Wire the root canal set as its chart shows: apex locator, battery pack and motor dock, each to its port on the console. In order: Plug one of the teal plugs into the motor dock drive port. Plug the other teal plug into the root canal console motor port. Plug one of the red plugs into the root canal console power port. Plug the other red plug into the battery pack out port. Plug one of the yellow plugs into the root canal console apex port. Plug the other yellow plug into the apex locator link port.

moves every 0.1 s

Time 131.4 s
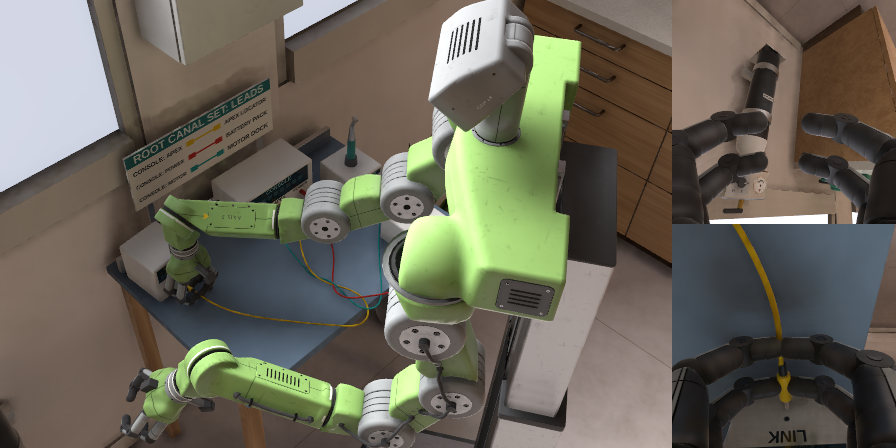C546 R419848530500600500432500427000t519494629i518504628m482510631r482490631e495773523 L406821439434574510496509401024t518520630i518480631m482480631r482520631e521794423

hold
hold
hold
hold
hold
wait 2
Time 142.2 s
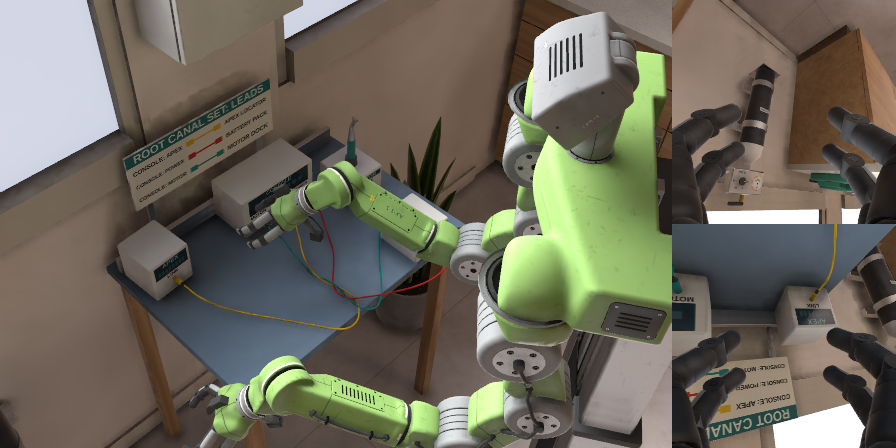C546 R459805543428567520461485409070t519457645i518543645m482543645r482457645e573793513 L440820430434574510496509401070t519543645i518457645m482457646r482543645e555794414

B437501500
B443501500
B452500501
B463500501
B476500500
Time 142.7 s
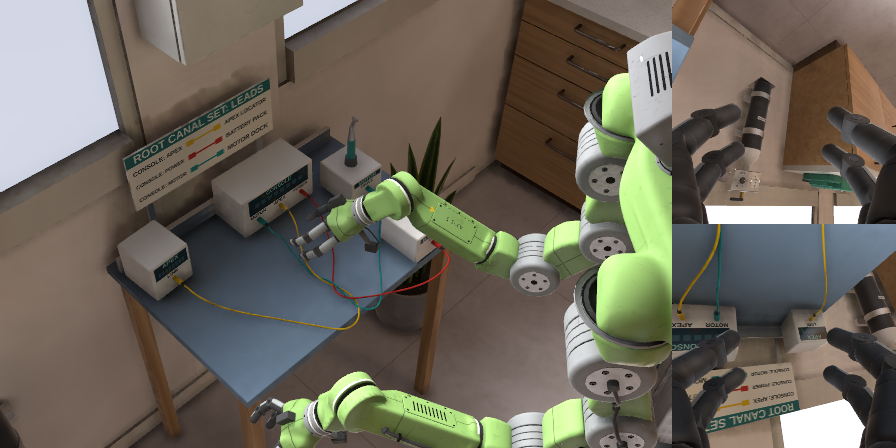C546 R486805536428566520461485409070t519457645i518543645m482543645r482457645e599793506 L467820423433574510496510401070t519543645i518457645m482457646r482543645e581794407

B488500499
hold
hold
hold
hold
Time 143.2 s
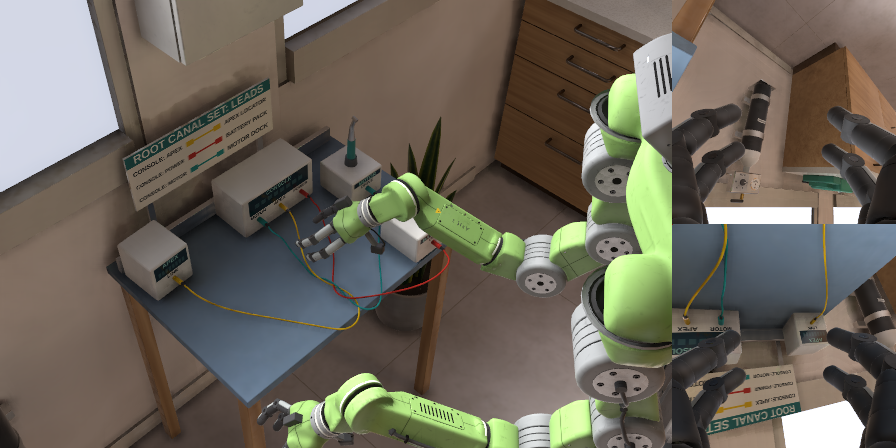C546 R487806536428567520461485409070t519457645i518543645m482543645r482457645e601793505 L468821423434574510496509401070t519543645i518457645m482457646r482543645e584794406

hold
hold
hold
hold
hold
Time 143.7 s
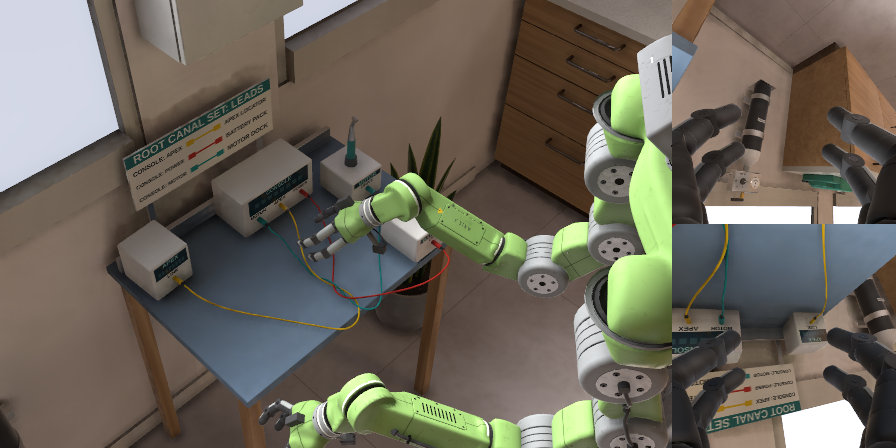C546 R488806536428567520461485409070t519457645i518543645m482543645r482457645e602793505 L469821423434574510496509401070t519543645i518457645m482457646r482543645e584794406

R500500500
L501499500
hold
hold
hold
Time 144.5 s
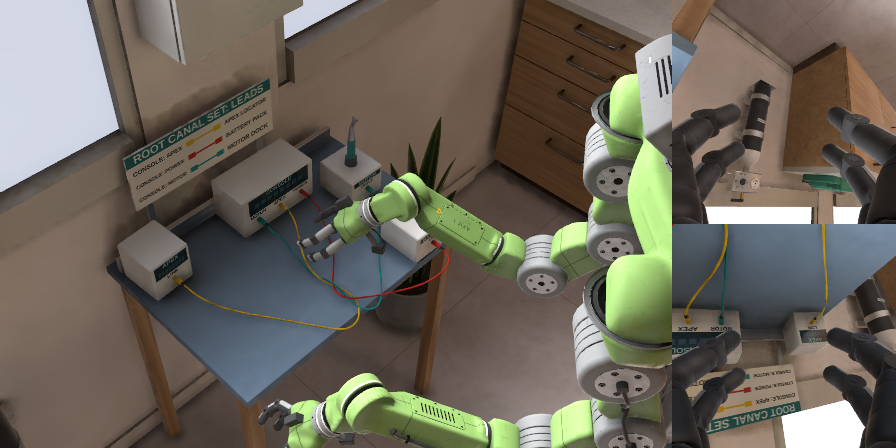C546 R488806536428567520461485409070t519457645i518543645m482543645r482457645e602793505 L469821423434574510496509401070t519543645i518457645m482457646r482543645e584794406

done
